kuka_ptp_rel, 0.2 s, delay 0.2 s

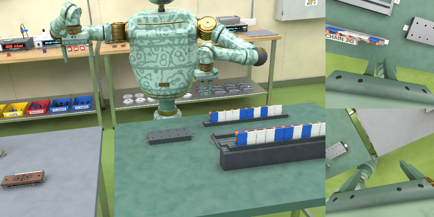R joints 107 71 -77 110 -136 148 162, 383 -370 1239, 0 0 -100, 0 -100 0, 110. L joints 49 56 -57 141 117 -131 135, 294 218 1019, 1 0 -100, 20 -98 0, 22. Torso joints 413. Camera 1748 114 1590, -91 -7 -41, -6 100 -6

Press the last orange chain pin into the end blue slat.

R: PTP_REL {A1 -0.01, A2 0.05, A3 0.00, A4 0.00, A5 0.01, A6 -0.02, A7 -0.03}
L: PTP_REL {A1 0.38, A2 -0.21, A3 -0.33, A4 -0.07, A5 0.40, A6 -0.25, A7 0.47}
